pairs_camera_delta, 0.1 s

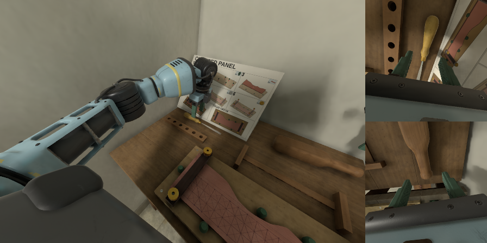R 578 105 374, 0 75 66, 55 -55 63, 66. L 74 -48 604, -5 73 68, 63 -51 59, 56. Base. Head 29 41. Camera 1228, 0 -75 -66

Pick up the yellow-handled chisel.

R: position x=+0 y=+25 z=+20 rotation rx=+0.1 ry=+0.0 rz=+0.0 | L: position x=+4 y=+8 z=+3 rotation rx=+0.0 ry=+0.4 rz=+0.3 | base forward=+0 left=+0 turn_left=+0.0
